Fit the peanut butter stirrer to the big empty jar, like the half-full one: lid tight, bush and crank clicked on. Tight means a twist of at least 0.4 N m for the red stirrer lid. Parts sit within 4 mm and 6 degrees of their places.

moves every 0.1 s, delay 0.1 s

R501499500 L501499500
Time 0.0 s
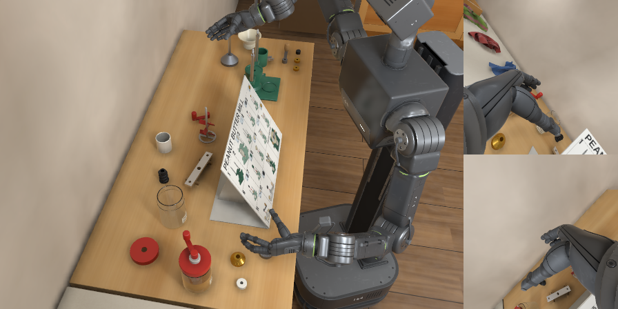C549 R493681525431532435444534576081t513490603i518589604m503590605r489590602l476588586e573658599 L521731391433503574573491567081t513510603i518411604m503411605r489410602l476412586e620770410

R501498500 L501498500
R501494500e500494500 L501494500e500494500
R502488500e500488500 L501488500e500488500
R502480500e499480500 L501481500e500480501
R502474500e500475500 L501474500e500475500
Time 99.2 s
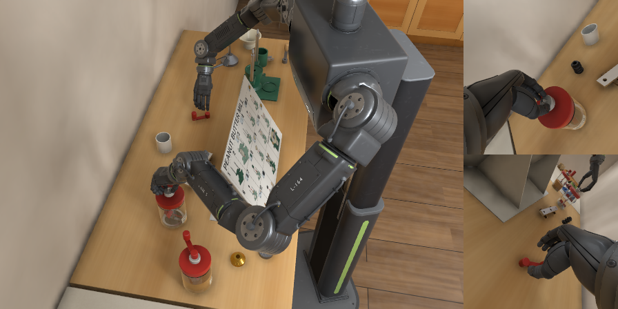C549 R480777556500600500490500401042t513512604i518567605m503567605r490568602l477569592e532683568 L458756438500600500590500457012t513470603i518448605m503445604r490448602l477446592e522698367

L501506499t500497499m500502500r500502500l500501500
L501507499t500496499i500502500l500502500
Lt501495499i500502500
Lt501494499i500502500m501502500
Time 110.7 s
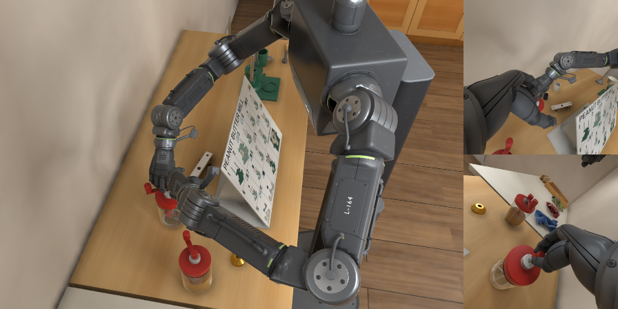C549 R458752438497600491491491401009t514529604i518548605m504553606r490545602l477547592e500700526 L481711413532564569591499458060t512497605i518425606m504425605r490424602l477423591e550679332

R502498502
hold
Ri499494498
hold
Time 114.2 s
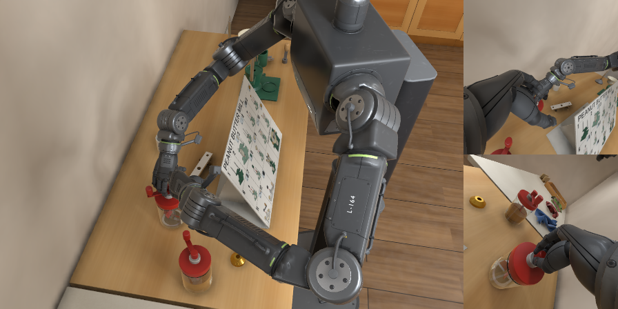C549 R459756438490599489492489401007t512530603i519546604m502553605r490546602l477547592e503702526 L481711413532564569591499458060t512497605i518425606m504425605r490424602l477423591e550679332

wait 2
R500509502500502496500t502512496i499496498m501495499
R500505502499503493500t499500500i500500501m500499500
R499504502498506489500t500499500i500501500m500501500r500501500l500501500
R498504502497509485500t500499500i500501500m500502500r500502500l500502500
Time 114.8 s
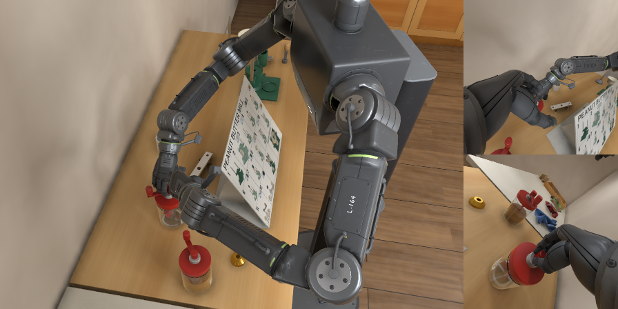C549 R459756438492599489490488401009t512529603i519546604m503554605r490546601l477547592e503702526 L481711413532564569591499458060t512497605i518425606m504425605r490424602l477423591e550679332

R498503503496511482500t500499500i500502500m500503500r500503500l500503500
R499501504495512480500t500499500i500503500m500503500r500504501l500504500
R499493504494513479500t501492500i500513501m500508500r500513502l500509500
R500483506494513479500t501488500i500519500m500510500r500520502l500513501
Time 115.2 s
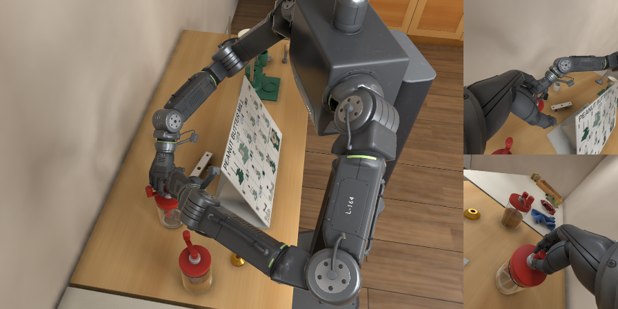C549 R458756437507599485478486403014t512526604i519548604m502557605r490548600l477550592e503703525 L481711413532564569591499458060t512497605i518425606m504425605r490424602l477423591e550679332

R501468512493513479500i499519500m501506500r500520502l499513500
R503457519493513480500t500498500i499504500m501498500r500506501l500505500
R507455532493513480500t500496501i499501501m501502500r500502500l500507499
R510459544493512480500t500491501i500505501m500508500r500505500l500511500
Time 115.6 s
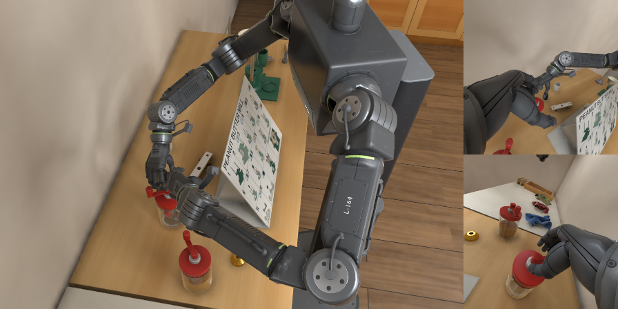C549 R458750439524594477463486408038t513515604i518567605m503565605r490568602l477563592e503702529 L480711413532564569591499458060t512497605i518425606m504425605r490424602l477423591e550679332

R512469555493512480500t500488500i500510500m500513500r500509500l500511500
R513480562493512480500t500491500m500509500
R513493566493512480500l500503499
R514504566494512480500
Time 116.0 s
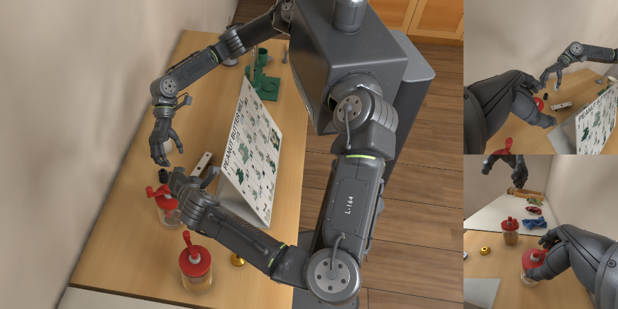C549 R462737455541584464446490416057t513505604i518574605m503574605r490575602l477575592e509697543 L481711413532564569591499458060t512497605i518425606m504425605r490424602l477423591e550679332

R514516563494512480500
R513524556494511481500
R510526544495509485500e518499512
R508522531496507489500
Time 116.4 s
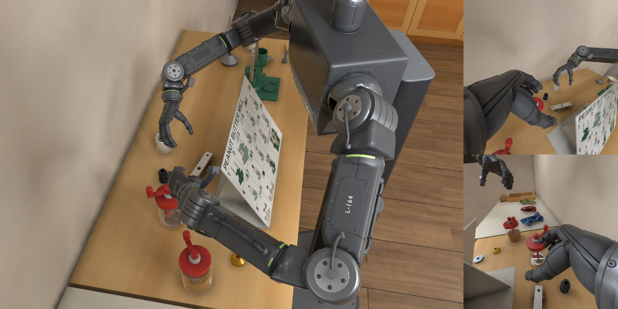C549 R466739475552571452434498425060t513503605i518575605m503576605r490576602l477577591e519694554 L481711413532564569591499458060t512497605i518425606m504425605r490424602l477423591e550679332

R505514518
hold
hold
hold
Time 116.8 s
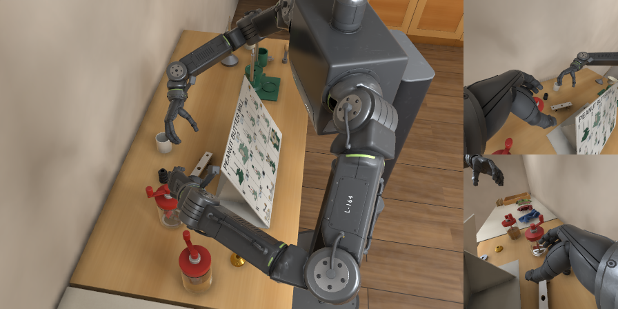C549 R468745483555564446430501429060t513503605i518575605m503576605r490576602l477577591e522695556 L481711413532564569591499458060t512497605i518425606m504425605r490424602l477423591e550679332

R501500500
hold
hold
hold
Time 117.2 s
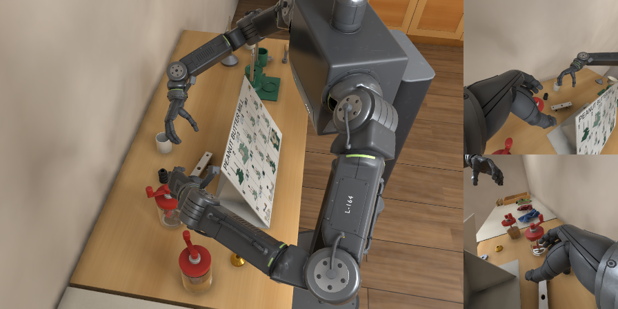C549 R468745483555564446430502429060t513503605i518575605m503576605r490576602l477577591e522695556 L481711413532564569591499458060t512497605i518425606m504425605r490424602l477423591e550679332

hold
hold
hold
hold
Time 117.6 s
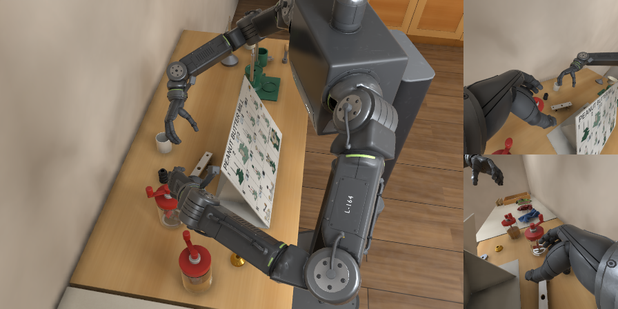C549 R468745483555564446430502429060t513503605i518575605m503576605r490576602l477577591e522695556 L481711413532564569591499458060t512497605i518425606m504425605r490424602l477423591e550679332

done
